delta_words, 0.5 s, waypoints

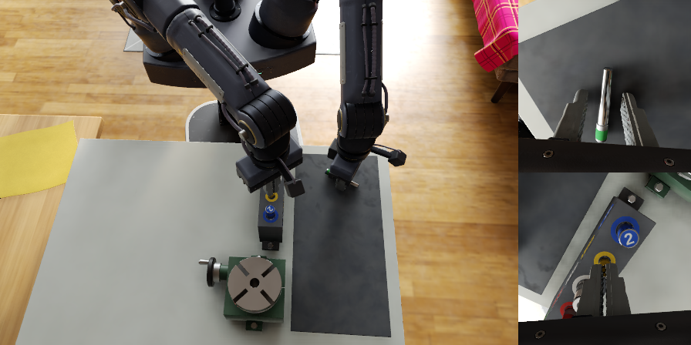R -11 748 377, 1 100 -1, -84 0 -54, 3. L 153 860 454, 0 100 0, -50 0 -87, 33. Camera 874, -4 88 48, 100 5 0

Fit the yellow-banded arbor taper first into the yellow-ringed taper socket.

R right 1 up 4 tipaway 1 open 18 L right 1 down 1 near 2 tipaway 0
